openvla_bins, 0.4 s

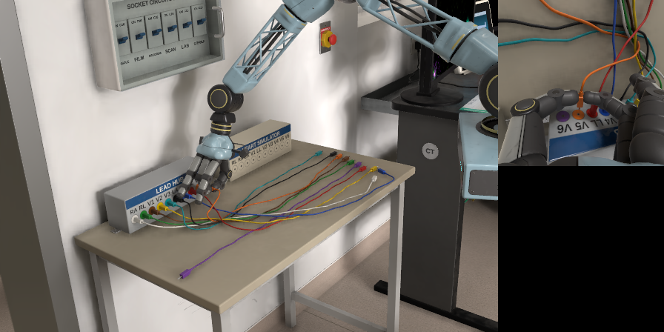R -112 74 1830, -16 97 20, -54 8 -84, 4, tips 0 -15 157, 30 94 176, 0 12 159, -30 102 174. Base. Camera 799, -6 -92 -38

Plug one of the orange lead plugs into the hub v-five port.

125 129 131 128 128 128 0 128 128 128 128 128 128 128 128 128 128 128 128 128 128 128
